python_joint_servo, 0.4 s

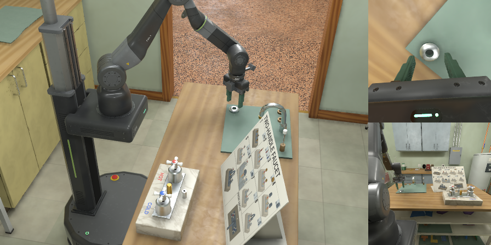R joints -22 47 85 0 48 149, 564 135 56, 0 0 -100, 81 -59 1, 58. Torso joints 503. Base. Camera 710 -1483 1171, -18 77 -61, 98 22 0
arm.servo_j([-0.389, 0.813, 1.480, -0.006, 0.844, 2.596])
arm.gripper.move(0.058)
torso.move(0.503)
base.move(0.000, 0.000, 0.000)

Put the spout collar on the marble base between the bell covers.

arm.servo_j([-0.386, 0.865, 1.477, 0.004, 0.800, 2.578])
